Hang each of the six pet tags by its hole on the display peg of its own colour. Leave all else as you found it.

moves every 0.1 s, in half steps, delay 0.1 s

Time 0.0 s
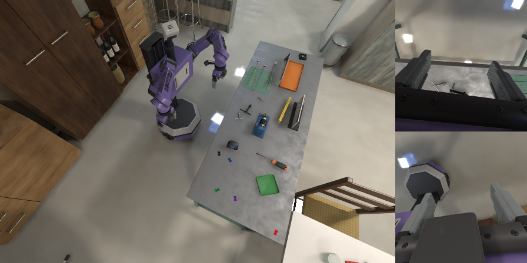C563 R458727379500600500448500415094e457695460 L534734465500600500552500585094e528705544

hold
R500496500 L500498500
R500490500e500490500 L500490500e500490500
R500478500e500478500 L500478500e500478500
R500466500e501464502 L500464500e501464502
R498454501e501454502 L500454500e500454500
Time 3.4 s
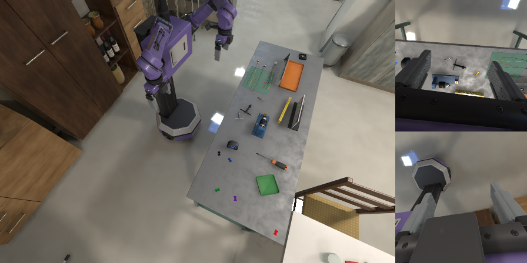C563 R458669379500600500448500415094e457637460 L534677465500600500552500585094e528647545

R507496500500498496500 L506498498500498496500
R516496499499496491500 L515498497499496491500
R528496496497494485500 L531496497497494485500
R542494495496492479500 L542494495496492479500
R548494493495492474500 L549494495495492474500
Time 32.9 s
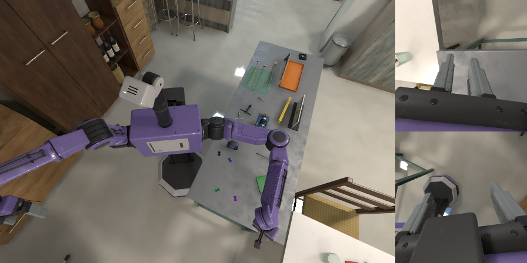C563 R358668256510598482402507481094e414635319 L580743239519593469429534561026e593691337

L609584503535484525500
L602582503534486523500
L589578502530488521500
L566574503524490515500
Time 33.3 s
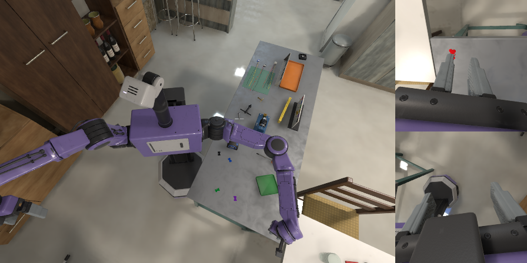C563 R358668256510598481402507481094e414635319 L598757239506599490420511560026e590693329

L543566501515492509500
L522554500
L510540501504498502500
L503524501
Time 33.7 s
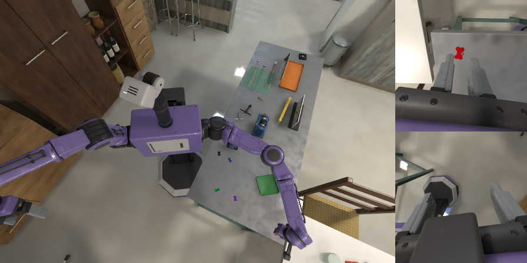C563 R358668255510598482402507481094e414635319 L605769239500600500418500557026e585698320

hold
hold
hold
hold
L500510500
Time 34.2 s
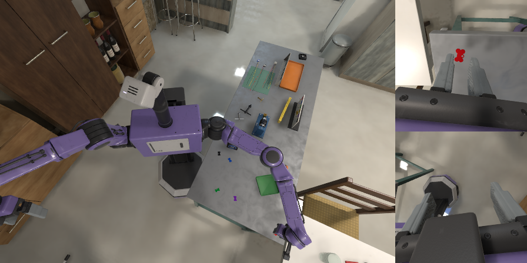C563 R358668255510598482402507481094e414635318 L605770239500600500418500557026e585698319

L502522499
L502534499
L503540498502498499500
L502536499
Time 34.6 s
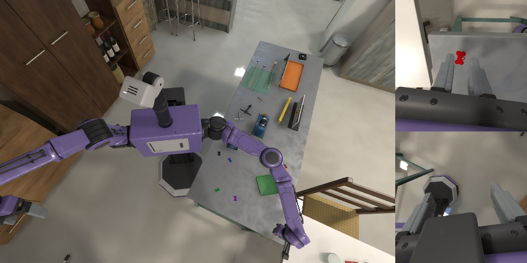C563 R358668256510598482402507481094e414635319 L605774239500600500418500557026e585700319

L502528499
L500520500
L500512500
L500508500
